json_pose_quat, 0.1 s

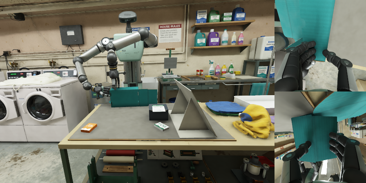R 426 -152 921, 16 94 -30, -98 19 7, 50, tips 0 -35 145, 23 33 146, 0 33 147, -23 35 147. L 506 -90 998, -16 -1 -99, 99 4 -16, 17, tips 0 15 141, 23 -21 146, 0 -19 146, -23 -20 146. Base. Camera 1567 146 1222, -97 -6 -24, -5 100 -4
{"right": {"position": [0.426, -0.152, 0.921], "rotation": [0.437, -0.496, 0.638, 0.396], "gripper": 0.050, "thumb": [0.000, -0.035, 0.145], "index": [0.023, 0.033, 0.146], "middle": [0.000, 0.033, 0.147], "ring": [-0.023, 0.035, 0.147]}, "left": {"position": [0.506, -0.090, 0.998], "rotation": [0.056, -0.689, -0.720, 0.059], "gripper": 0.017, "thumb": [0.000, 0.015, 0.141], "index": [0.023, -0.021, 0.146], "middle": [0.000, -0.019, 0.146], "ring": [-0.023, -0.020, 0.146]}, "base": [0.000, 0.000, 0.000]}

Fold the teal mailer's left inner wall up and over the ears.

{"right": {"position": [0.427, -0.141, 0.920], "rotation": [0.483, -0.407, 0.703, 0.326], "thumb": [0.000, -0.034, 0.145], "ring": [-0.023, 0.034, 0.147]}, "left": {"position": [0.505, -0.091, 0.992], "rotation": [0.059, -0.691, -0.718, 0.061], "gripper": 0.026, "thumb": [0.000, 0.022, 0.145], "middle": [0.000, -0.020, 0.146], "ring": [-0.023, -0.022, 0.147]}}
